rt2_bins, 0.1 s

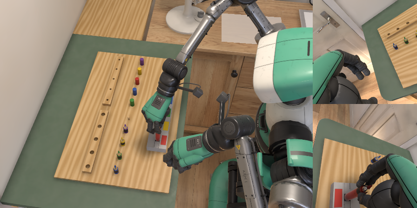R 481 50 115, 0 1 -100, 46 89 1, 6, tips 12 36 124, 24 56 125, 6 59 125, -10 43 55, -22 42 51. L 380 250 279, 0 -1 -100, -99 -15 1, 42, tips 15 -18 124, 23 -75 125, 6 -75 125, -10 -40 66, -21 -39 59. Base. Camera 387 697 1121, 9 -59 -80, -99 -15 0

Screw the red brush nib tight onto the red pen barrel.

0 128 128 128 128 128 128 255 128 128 128 128 128 128 128 128 128 128 128 128 128 128 128 128 128 128 128 128 128 144 128 128 128 128 128 128 128 128 128 128 128 128 128 128 128 128 128 128
